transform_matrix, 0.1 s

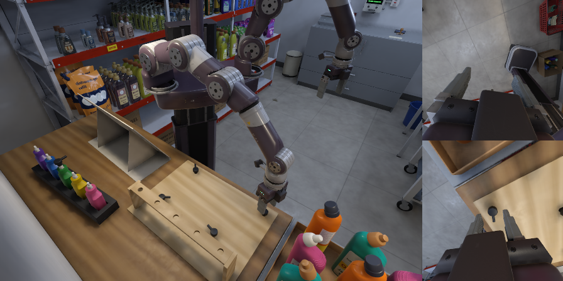R 514 56 68, -1 -1 -100, 25 -97 1, 46. L 240 500 294, 0 0 -100, 0 -100 0, 94. Base. Camera 889 -308 762, -72 29 -64, 36 93 1
right matrix: 0.969 0.246 -0.008 0.514 0.246 -0.969 -0.011 0.056 -0.011 0.008 -1.000 0.068; gripper: 0.046
left matrix: 1.000 0.000 -0.002 0.240 0.000 -1.000 -0.002 0.500 -0.002 0.002 -1.000 0.294; gripper: 0.094
base: 0.000 0.000 0.000

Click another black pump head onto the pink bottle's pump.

right matrix: 0.969 0.246 0.001 0.514 0.246 -0.969 -0.003 0.056 0.000 0.003 -1.000 0.063
left matrix: 1.000 0.000 -0.001 0.239 0.000 -1.000 -0.001 0.500 -0.001 0.001 -1.000 0.294
